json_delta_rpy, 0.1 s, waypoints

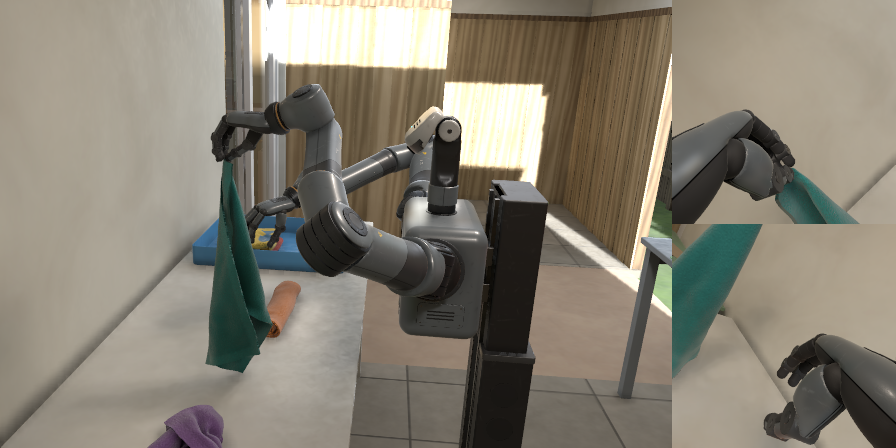R 509 -216 1076, 30 23 -93, 73 57 38, 46, tips 17 16 123, 26 78 125, 6 78 125, -15 79 121. L 507 77 1365, 49 -10 -86, -85 17 -50, 0, tips 17 -44 121, 25 -59 125, 6 -56 124, -13 -51 121. Base. Camera 153 1264 1605, 10 -95 -30, -99 -11 3

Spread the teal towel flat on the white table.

{"right": {"position": {"x": -0.6, "y": -0.1, "z": -2.7}, "rotation": {"roll": -0.2, "pitch": 0.3, "yaw": -0.8}, "grip": 0.45, "index": {"index_x": 0.0, "index_y": -0.5, "index_z": 0.0}, "ring": {"ring_x": 0.0, "ring_y": -1.0, "ring_z": 0.0}}, "left": {"position": {"x": 4.4, "y": 0.2, "z": -10.2}, "rotation": {"roll": 0.1, "pitch": 0.2, "yaw": 0.0}, "thumb": {"thumb_x": 4.4, "thumb_y": -26.8, "thumb_z": -14.4}, "index": {"index_x": -2.0, "index_y": 21.2, "index_z": -9.4}, "middle": {"middle_x": 0.0, "middle_y": 8.0, "middle_z": -4.4}, "ring": {"ring_x": -0.1, "ring_y": -0.4, "ring_z": 0.0}}}
